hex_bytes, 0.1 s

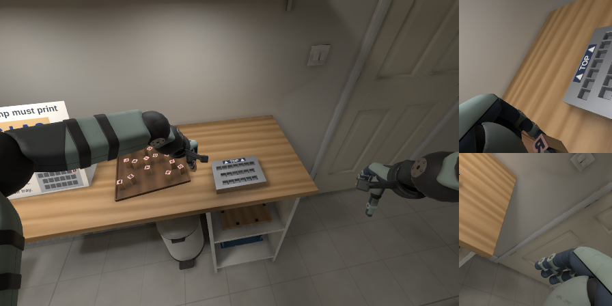R 316 395 282, 0 100 0, 29 0 96, 81, tips 13 -10 103, 18 89 104, 3 90 105, -11 90 102. L -118 479 461, 0 100 0, -15 0 -99, 5, tips 13 -27 104, 13 -51 105, 5 -38 53, -8 -35 47. Base. Head -4 43. Camera 598, 0 68 73, 100 0 0

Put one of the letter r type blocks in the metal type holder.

80080080080080080000080080080080080080080080080080080080095C7FB8027FC7FD71AFFF800800800800800800800800800800800800800800800800800
